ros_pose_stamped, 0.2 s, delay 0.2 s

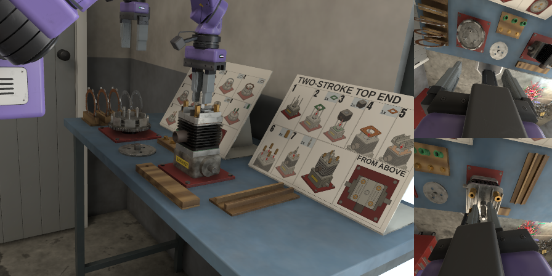R 514 -124 204, 1 0 -100, 27 -96 0, 21. L 488 203 304, 0 0 -100, 0 -100 0, 94. Base. Camera -61 -867 371, 61 75 -28, 79 -61 8
right_pose: {position: {x: 0.5140, y: -0.1236, z: 0.2037}, orientation: {x: -0.991, y: -0.135, z: -0.004, w: 0.002}}
right_gripper: {position: 0.0206}
left_pose: {position: {x: 0.4877, y: 0.2034, z: 0.3040}, orientation: {x: 1.000, y: -0.001, z: 0.001, w: 0.001}}
left_gripper: {position: 0.0940}
base: {forward: 0.0000, left: 0.0000, turn_left: 0.000}

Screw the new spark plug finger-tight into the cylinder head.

right_pose: {position: {x: 0.5142, y: -0.1238, z: 0.2034}, orientation: {x: -0.766, y: -0.643, z: -0.003, w: 0.000}}
left_pose: {position: {x: 0.4878, y: 0.2036, z: 0.3038}, orientation: {x: 1.000, y: -0.001, z: 0.000, w: 0.000}}
base: {forward: -0.0001, left: 0.0001, turn_left: 0.000}
